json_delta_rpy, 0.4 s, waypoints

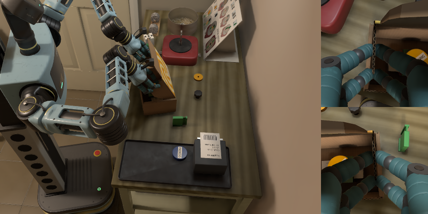R 481 -70 170, 61 -2 -79, -6 -100 -2, 0, tips 18 -6 130, 19 6 131, -19 8 131, -19 -5 131. L 481 119 167, 61 2 -79, 6 -100 2, 0, tips 19 6 130, 19 -7 130, -19 -8 131, -19 5 130. Base. Camera 361 -872 1040, 11 62 -78, 98 -18 0

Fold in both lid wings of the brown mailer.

{"right": {"position": {"x": -11.8, "y": -3.7, "z": -14.8}, "rotation": {"roll": -2.0, "pitch": -8.0, "yaw": 4.3}, "thumb": {"thumb_x": 0.0, "thumb_y": 22.3, "thumb_z": -13.2}, "index": {"index_x": 0.0, "index_y": -34.1, "index_z": -25.5}, "middle": {"middle_x": 0.0, "middle_y": -33.7, "middle_z": -24.6}, "ring": {"ring_x": 0.0, "ring_y": 33.8, "ring_z": -25.5}}, "left": {"position": {"x": -11.7, "y": 3.9, "z": -13.3}, "rotation": {"roll": 1.9, "pitch": -8.3, "yaw": -4.3}, "thumb": {"thumb_x": 0.1, "thumb_y": -24.1, "thumb_z": -15.4}, "index": {"index_x": 0.0, "index_y": 32.3, "index_z": -23.5}, "middle": {"middle_x": 0.0, "middle_y": 34.1, "middle_z": -24.5}, "ring": {"ring_x": 0.0, "ring_y": -29.0, "ring_z": -21.0}}, "base": {"forward": -0.1, "left": 0.0, "turn_left": 0.0}}
